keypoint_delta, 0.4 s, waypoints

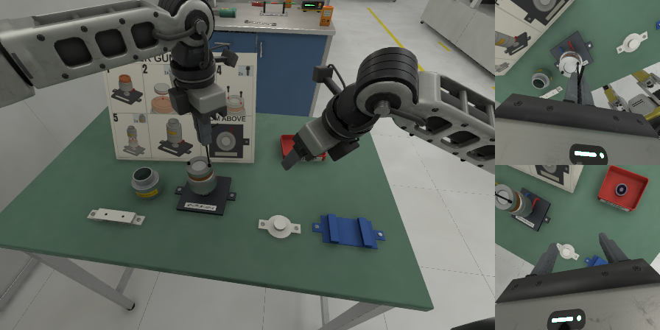R 113 318 325, -23 91 36, 83 -1 55, 78. L -88 299 356, -2 100 -1, 61 0 -79, 3. Base. Head -12 47. Camera 500, 0 73 68, 100 0 0

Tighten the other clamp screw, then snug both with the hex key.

R502500502497499497497501498 L500486500497500503503500497 B500500500
